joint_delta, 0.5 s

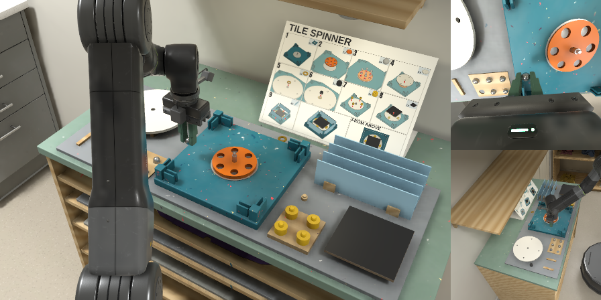R joints -32 44 77 0 59 31, 556 233 100, -1 0 -100, 1 -100 0, 17. Torso joints 494. Base. Camera -212 -373 888, 64 41 -65, 53 -85 -1

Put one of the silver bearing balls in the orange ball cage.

R583539491496470419483 B500500500
